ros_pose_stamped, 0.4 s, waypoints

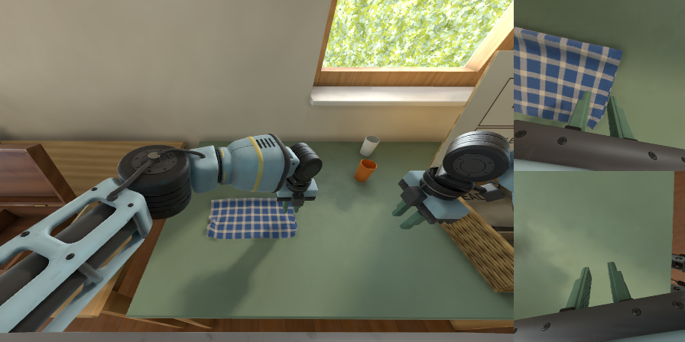R 417 -375 131, -1 0 -100, -100 0 1, 26. L 506 -112 42, 0 0 -100, 3 -100 0, 26. Base. Head 0 45. Camera 189 0 529, 71 0 -70, 0 -100 0
right_pose: {position: {x: 0.4171, y: -0.3752, z: 0.1313}, orientation: {x: 0.706, y: -0.708, z: -0.004, w: 0.000}}
right_gripper: {position: 0.0260}
left_pose: {position: {x: 0.5059, y: -0.1117, z: 0.0420}, orientation: {x: -1.000, y: -0.017, z: -0.001, w: 0.002}}
left_gripper: {position: 0.0259}
base: {forward: 0.0000, left: 0.0000, turn_left: 0.000}
head: {pan: 0.001, tilt: 0.779}

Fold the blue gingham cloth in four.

right_pose: {position: {x: 0.4166, y: -0.3750, z: 0.1316}, orientation: {x: 0.707, y: -0.708, z: -0.004, w: 0.001}}
left_pose: {position: {x: 0.5060, y: -0.1170, z: 0.0231}, orientation: {x: -1.000, y: -0.018, z: -0.003, w: 0.005}}
base: {forward: -0.0001, left: -0.0001, turn_left: 0.000}
head: {pan: 0.004, tilt: 0.778}
